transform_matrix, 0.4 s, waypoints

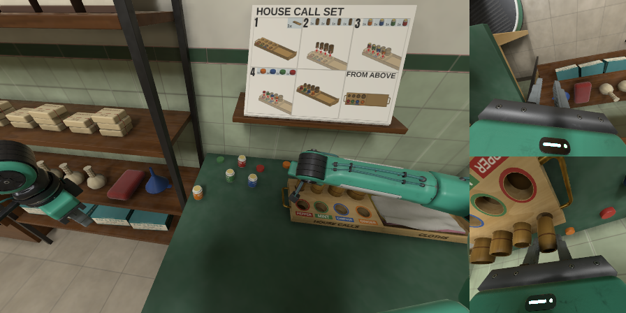R 566 -335 917, 52 -34 -79, 55 83 1, 33. L 438 339 1000, 13 -1 -99, 59 81 7, 24. Base. Head -8 40. Camera 138 -12 1415, 76 -11 -64, -14 -99 0
right matrix: -0.653 0.552 0.518 0.566 0.438 0.834 -0.336 -0.335 -0.618 0.008 -0.786 0.917; gripper: 0.033
left matrix: -0.800 0.586 0.132 0.438 0.589 0.808 -0.013 0.339 -0.114 0.068 -0.991 1.000; gripper: 0.024
base: 0.000 0.000 0.000
head: -0.139 0.698

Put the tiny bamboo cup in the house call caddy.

right matrix: -0.651 0.556 0.517 0.566 0.441 0.831 -0.339 -0.336 -0.618 0.007 -0.786 0.914; gripper: 0.030
left matrix: -0.800 0.586 0.131 0.438 0.589 0.808 -0.012 0.339 -0.113 0.067 -0.991 1.000
